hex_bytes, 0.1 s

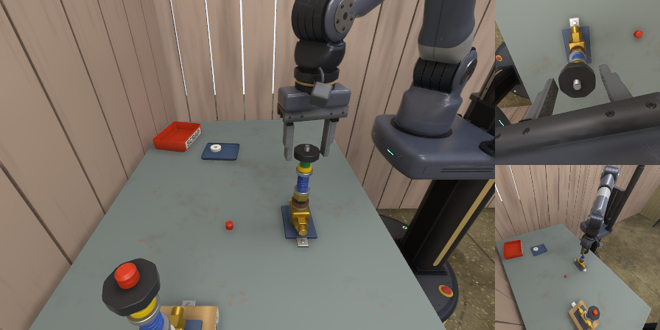R 107 248 407, 0 100 -1, -99 0 -15, 62. Base. Camera 444, -1 56 83, 100 3 0

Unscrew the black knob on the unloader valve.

8077F97F97FA802A986EF800800800
